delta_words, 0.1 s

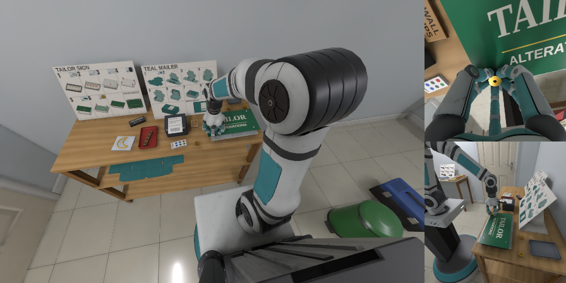R 9 601 484, 0 100 0, 50 0 -86, 21, tips 0 -18 147, 17 -6 146, 10 15 146, -12 15 147, -18 -7 145. Base. Head -11 55. Camera 1468, 0 82 57, 100 0 0

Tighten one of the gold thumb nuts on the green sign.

R up 1 away 1 tipaway 0 open 1t500499500i501500500m501500500r501501500l499500500 B500500500
